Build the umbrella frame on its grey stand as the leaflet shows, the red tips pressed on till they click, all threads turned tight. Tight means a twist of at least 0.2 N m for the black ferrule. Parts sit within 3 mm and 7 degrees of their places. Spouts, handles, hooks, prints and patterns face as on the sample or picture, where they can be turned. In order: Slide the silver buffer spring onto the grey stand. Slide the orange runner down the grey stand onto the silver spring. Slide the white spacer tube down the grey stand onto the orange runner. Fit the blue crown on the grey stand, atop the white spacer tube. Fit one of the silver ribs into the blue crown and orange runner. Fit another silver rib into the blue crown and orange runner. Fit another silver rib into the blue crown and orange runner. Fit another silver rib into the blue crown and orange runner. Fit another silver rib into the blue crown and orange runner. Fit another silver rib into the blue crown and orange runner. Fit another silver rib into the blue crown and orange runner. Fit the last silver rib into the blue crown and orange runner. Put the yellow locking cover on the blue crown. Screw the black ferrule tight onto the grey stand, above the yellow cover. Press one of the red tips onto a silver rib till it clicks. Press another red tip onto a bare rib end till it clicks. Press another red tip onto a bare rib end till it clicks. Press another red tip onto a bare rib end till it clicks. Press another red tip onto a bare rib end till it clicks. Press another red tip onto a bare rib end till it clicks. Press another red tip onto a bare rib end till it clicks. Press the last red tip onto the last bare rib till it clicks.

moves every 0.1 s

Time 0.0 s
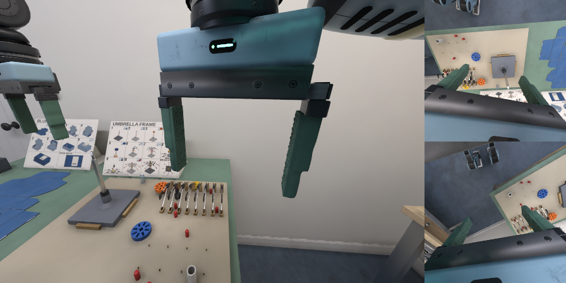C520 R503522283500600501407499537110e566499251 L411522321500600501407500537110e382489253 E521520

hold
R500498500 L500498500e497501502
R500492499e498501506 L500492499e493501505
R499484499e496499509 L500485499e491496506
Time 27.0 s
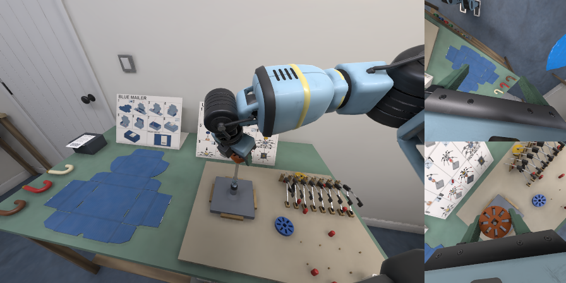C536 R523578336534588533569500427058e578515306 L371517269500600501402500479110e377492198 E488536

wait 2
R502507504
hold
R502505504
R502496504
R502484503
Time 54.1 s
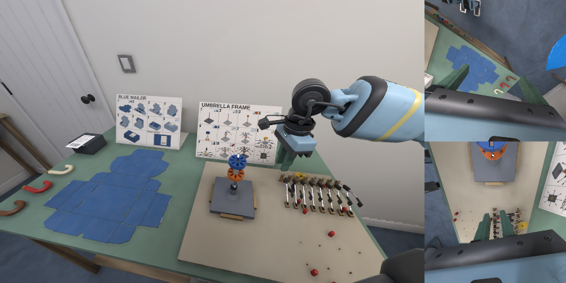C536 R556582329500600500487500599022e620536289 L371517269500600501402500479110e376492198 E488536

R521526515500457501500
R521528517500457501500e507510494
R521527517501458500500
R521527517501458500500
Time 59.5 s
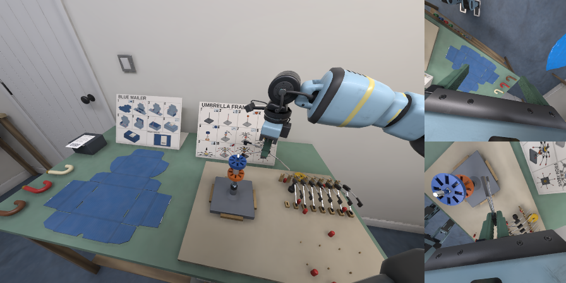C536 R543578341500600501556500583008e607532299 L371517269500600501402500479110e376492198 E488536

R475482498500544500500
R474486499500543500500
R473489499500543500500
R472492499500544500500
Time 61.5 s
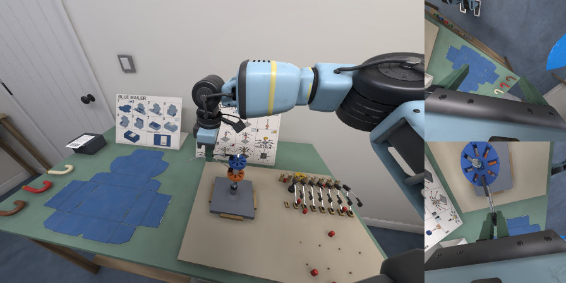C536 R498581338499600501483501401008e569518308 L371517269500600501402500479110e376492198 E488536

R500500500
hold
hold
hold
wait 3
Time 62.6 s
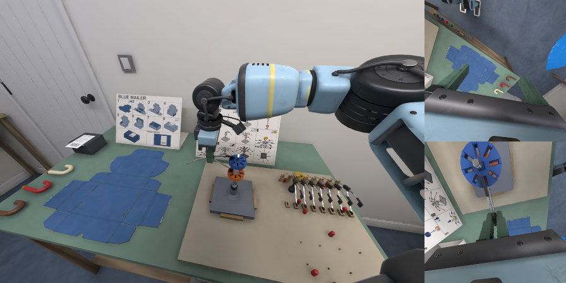C536 R498582338500600501483501401008e569518308 L371517269500600501402500479110e376492198 E488536

R500507500
R500507500e498499500
hold
R500500500501500500500
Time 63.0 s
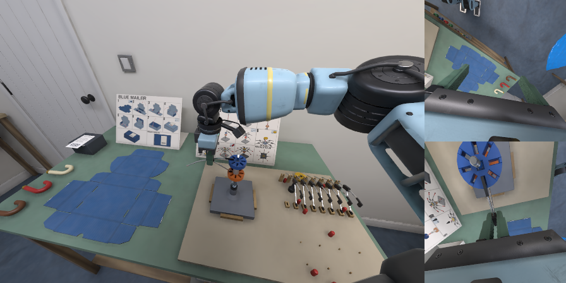C536 R498585338500600501483501401008e568519308 L371518269500600501402500479110e376492198 E488536

hold
R500500500
hold
R500500500500500500514
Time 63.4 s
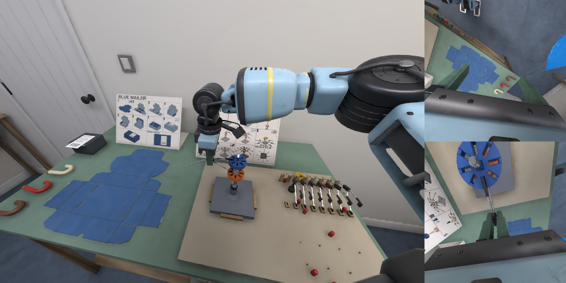C536 R498585338500600502483502401009e568518308 L371518269500600501402500479110e376492198 E488536

hold
hold
hold
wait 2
R501485500500498500500
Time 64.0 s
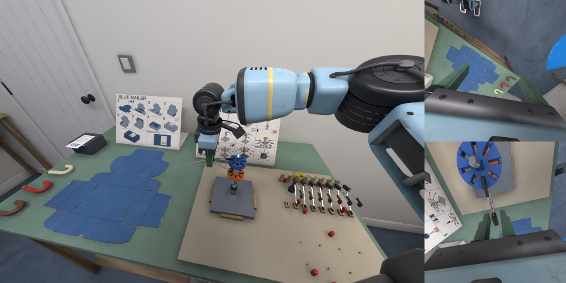C536 R498585338500600502483502401022e568518308 L371518269500600501402500479110e376492198 E488536

R505471501500493500500
R514476505500479500500
R523490509500466499500
R528498511499460499500
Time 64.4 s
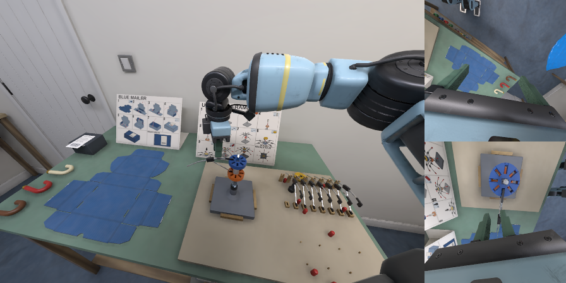C536 R506576341500600502521502402022e573517307 L371518269500600501402500479110e376492198 E488536

R528499512499459500500
R527500511500459500500
R527500511501458499500e519504497
R528500511500458499500
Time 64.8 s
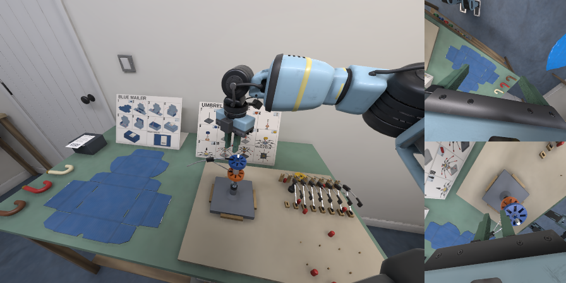C536 R518576346500600502575501434022e583520306 L371518269500600501402500479110e376493198 E488536

R528500511500458500500
R527502509500459500500
R527503508500459500500
R527504507500458500500
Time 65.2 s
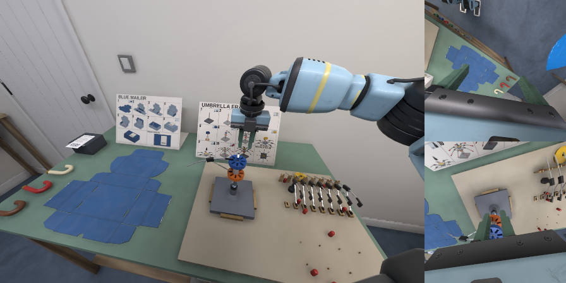C536 R530577349500600501600500490022e592524305 L371518269500600501402500479110e376492198 E488536

R526504505500458500500
R526506504500459499500e517506494
R526508503500459499500e517505493
R525508501500458500500e519507492
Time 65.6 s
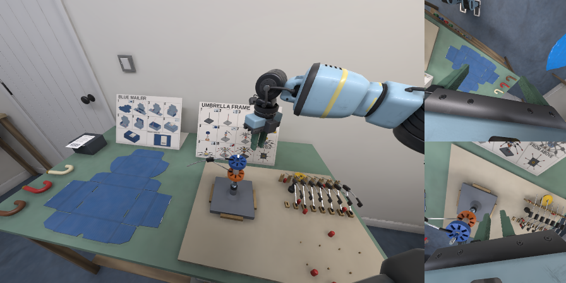C536 R540579351500600501590499544022e600528302 L371518269500600501402500479110e376492198 E488536

R525509500500458500500e519509492
R525510499500459500500e519508491
R525513497500459500500
R524513496500459500500
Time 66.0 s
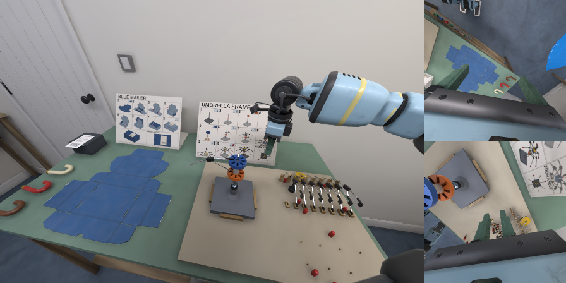C536 R553584350500600501540499592022e608531298 L371517269500600501402500479110e376492198 E488536

R524514494500459500500
R524515493500458500500
R524516493500458500500e518508487
R524516493500459500500e517505486
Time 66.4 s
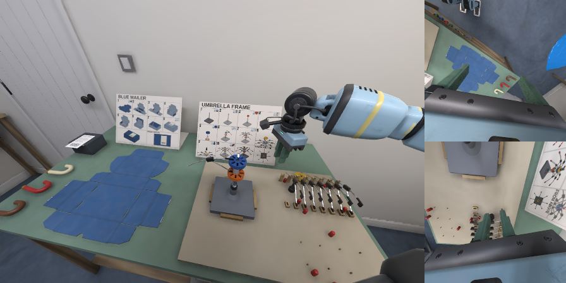C536 R563591347500600501478499597022e616536293 L371517269500600501402500479110e376492198 E488536

R524516493500459500500
R523517492500458500500
R524517493500458500500
R524516493500459500500
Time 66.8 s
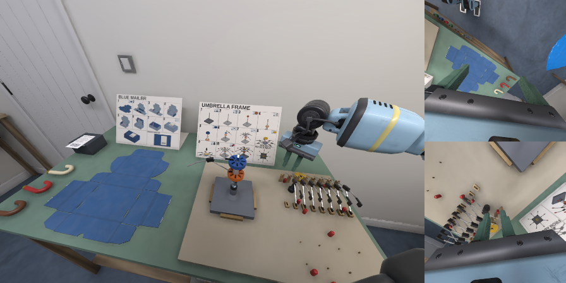C536 R574599343500600501424500565022e624541286 L371518269500600501402500479110e376493198 E488536

R523515493500460500500
R521516493500464500500
R517516495500470500500
R510515497500481499500
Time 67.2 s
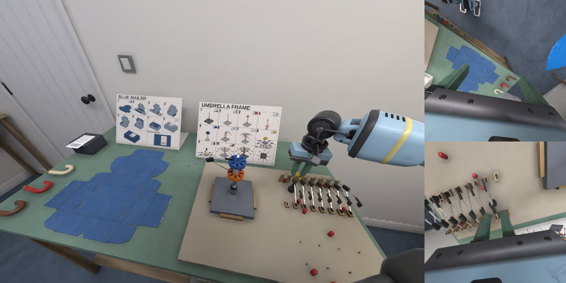C536 R582606341500600500402500521022e629544280 L371518269500600501402500479110e376493198 E488536

R504513499500492499500
R501507500500497500500
R501502500
hold
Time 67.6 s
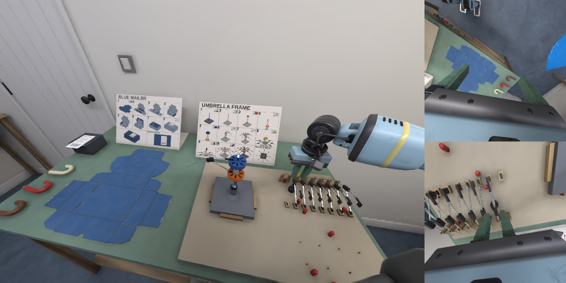C536 R583609341500600500401500517022e629545280 L371518269500600501402500479110e376493198 E488536

hold
hold
R500512501e498499503
R500523501
R500520501
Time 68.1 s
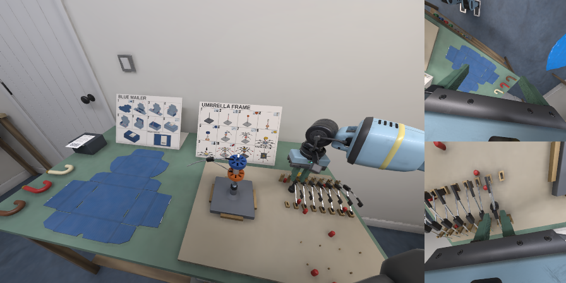C536 R583613340500600500401500517022e629545280 L371517269500600501402500479110e376492198 E488536

R500512501
R500508500
R500505499
R500503500
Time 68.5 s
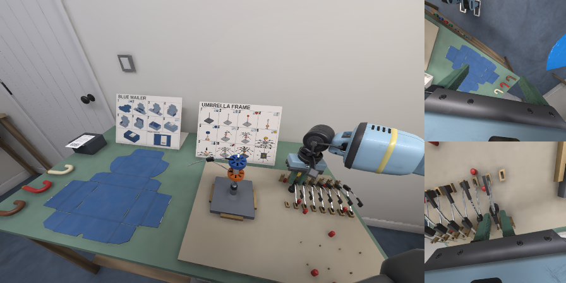C536 R583617341500600500401500517022e629546281 L371517269500600501402500479110e376492198 E488536

hold
hold
R500500500500500500478
hold
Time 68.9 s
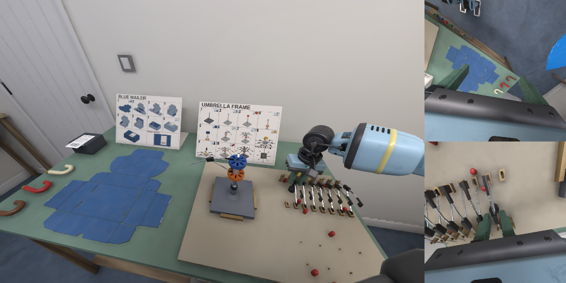C536 R583618341500600500401500517020e628546281 L371517269500600501402500479110e376492198 E488536

R499500500
hold
hold
hold
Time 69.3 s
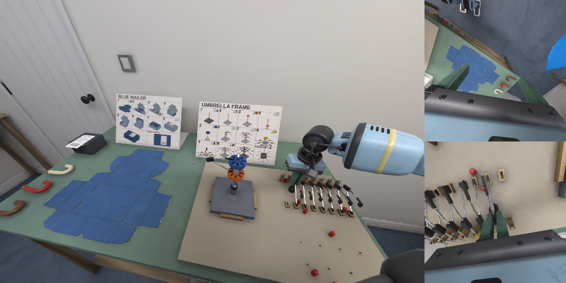C536 R583618341500600500401500517008e628546281 L371517269500600501402500479110e376492198 E488536

R500489500
R500478500
R500478499
R500486499
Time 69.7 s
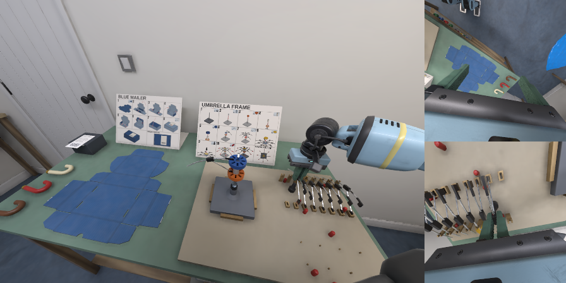C536 R583610340500600500401500517008e629545280 L371517269500600501402500479110e376492198 E488536

R500493500
hold
hold
hold
R488490503500496500500
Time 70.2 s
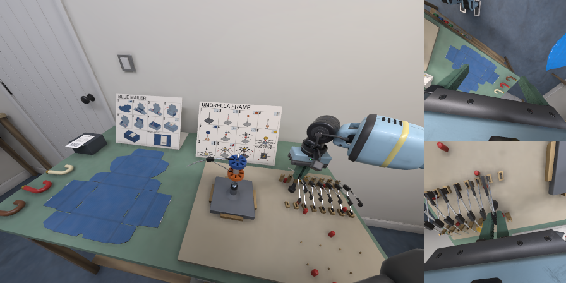C536 R583609340500600500401500517008e629544280 L371517269500600501402500479110e376492198 E488536

R474480507500492500500
R462471509500489500500
R455466510500486500500e474485526
R453464511500485500500e469480527
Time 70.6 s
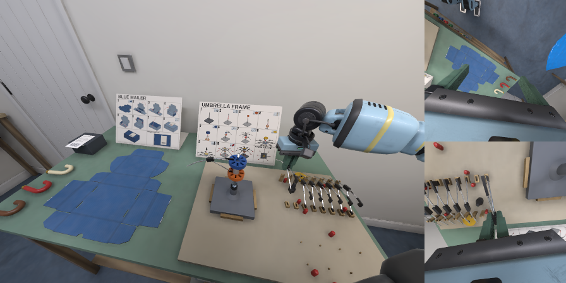C536 R568597344500600500400500501008e621540289 L371517269500600501402500479110e376492198 E488536

R453464512500485500500
R451467512500486500500
R449473511500486500500
R446477512501485500500
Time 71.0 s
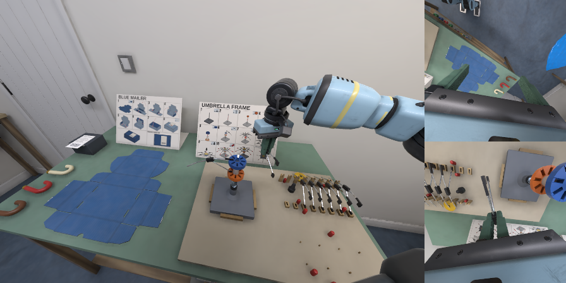C536 R549585349500600500402500481008e604533301 L371518269500600501402500479110e376493198 E488536

R444484513501485500500
R442491514500485500500e447492519
R442497514500485500500e444495516
R443499514501486500500e442499513
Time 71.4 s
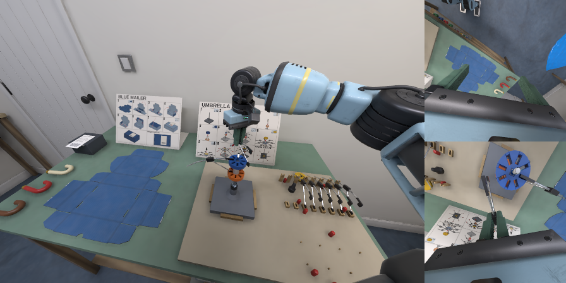C536 R521578356501600500410501456008e581529309 L371517269500600501402500479110e376492198 E488536

R447500512501487501500e446500508
R466502500501490501500e471500503
R488503489501494500500e498501500
R503502486
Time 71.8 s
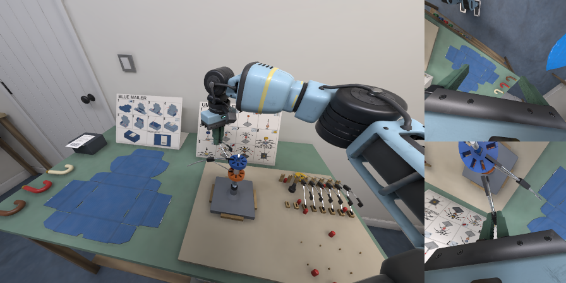C536 R506579357500600501417501444008e568530311 L371518269500600501402500479110e377492198 E488536

R508501488500499500500
R505502493
hold
R500500500
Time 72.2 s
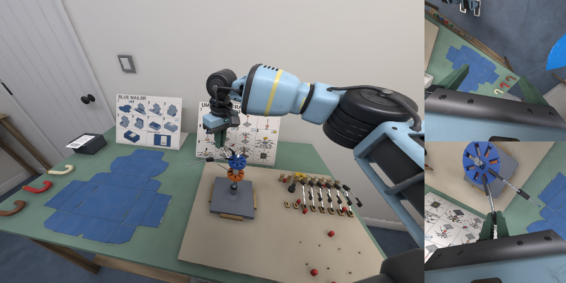C536 R507580353500600501418501442008e571530311 L371518269500600501402500479110e376492198 E488536

hold
hold
hold
hold
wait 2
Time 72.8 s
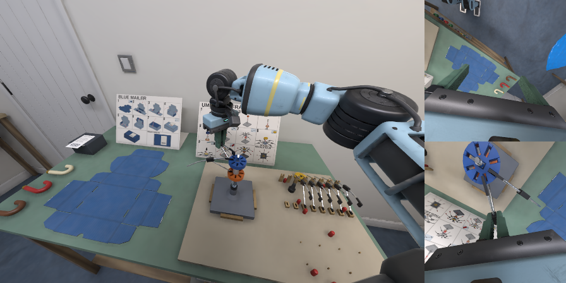C536 R507580354501600501418501443008e571530311 L371518269500600501402500479110e376493198 E488536

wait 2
R500503498
R501506497499499500500
R501507498
R500506499
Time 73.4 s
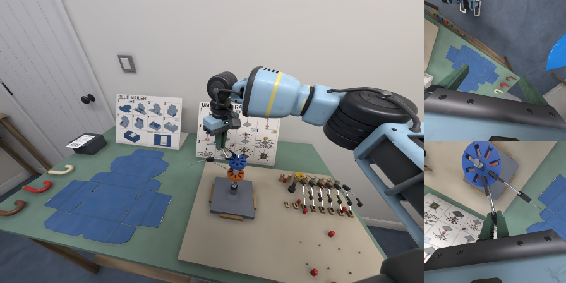C536 R507581353501600501419501442008e572531311 L371518269500600501402500479110e376492198 E488536

R500507500
R500508500
R500505500
hold
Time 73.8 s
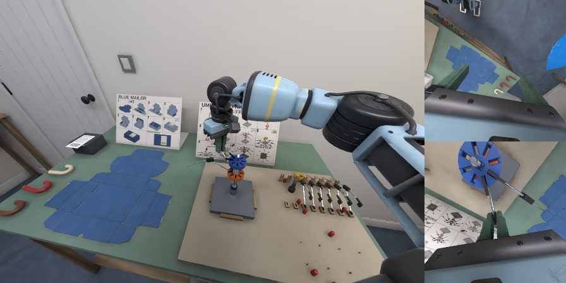C536 R507584353500600500419501442008e572532311 L371518269500600501402500479110e376492198 E488536

hold
R500500500500500500514
hold
hold
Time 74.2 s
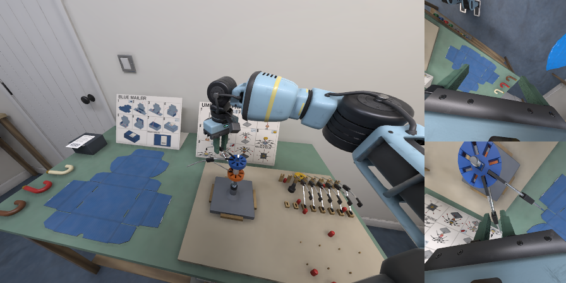C536 R507584353500600500419501442022e572532311 L371518269500600501402500479110e376492198 E488536

hold
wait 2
R503484499
R509470498500502500500
R529475495501507500500
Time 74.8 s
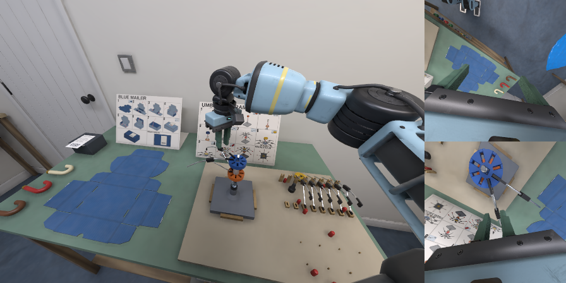C536 R511576352500600501417501444022e573529311 L371518269500600501402500479110e376492198 E488536

R550491492500512500500
R561499492500515500500e555499485
R562501492500515500500e554500481
R561505491499515500500e552505478
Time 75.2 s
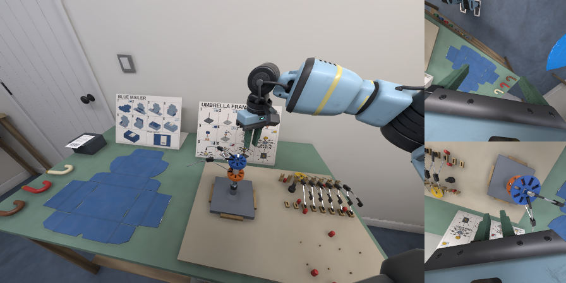C536 R537575348500600501407501463022e596528304 L371517269500600501402500479110e376492198 E488536

R559510490499515500500e549509476
R558519491499516500500e545513474
R556525492500516500500e542515472
R553531493500515500500
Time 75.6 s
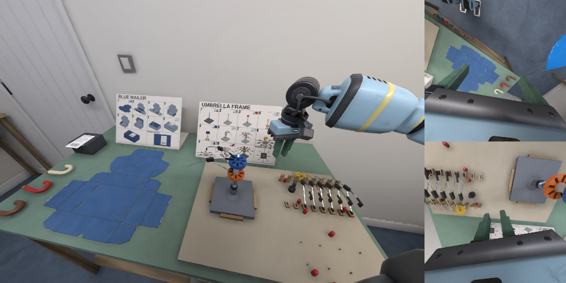C536 R559583344500600501401500484022e616534292 L371517269500600501402500479110e376492198 E488536

R551534493499515500500
R550536492499515500500
R548535492500514500500
R541532494500512500500
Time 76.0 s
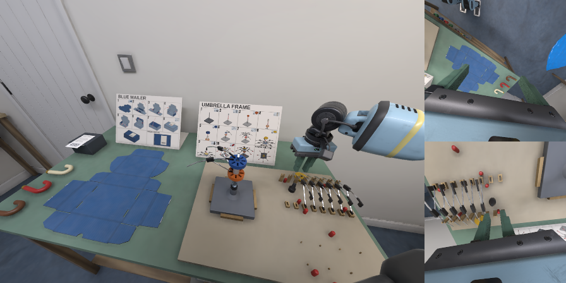C536 R584600340500600500400499509022e629542280 L371517269500600501402500479110e376492198 E488536

R532527496500510500500
R519521498500506500500
R507515499
R501508500
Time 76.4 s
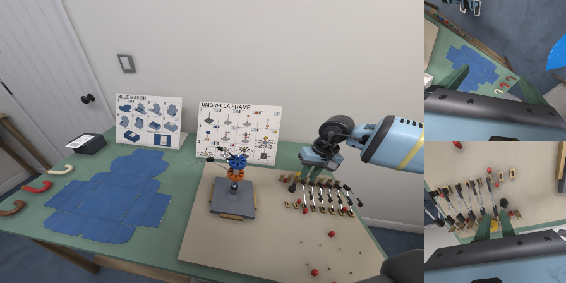C536 R591608339499600500401499516022e633545275 L371517269500600501402500479110e376492198 E488536

R500503500
hold
hold
hold
R500511501500501499500
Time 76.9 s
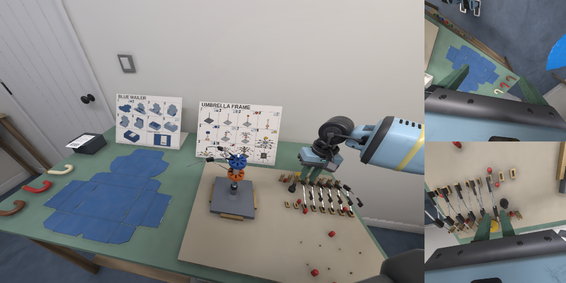C536 R591609339500600500401499516022e633545275 L371517269500600501402500479110e376492198 E488536

R500521502e498501503
R500520501
R499511501
R500507500
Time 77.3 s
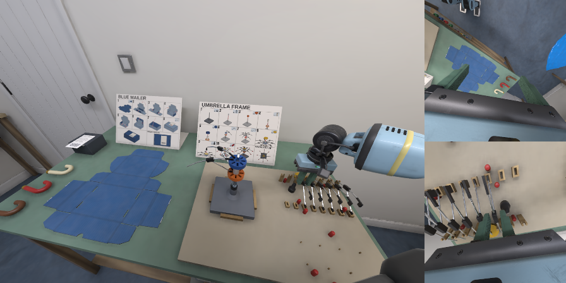C536 R591617339500600500401500517022e632546276 L371517269500600501402500479110e376492198 E488536

R500505500
hold
hold
R500500500500501500478
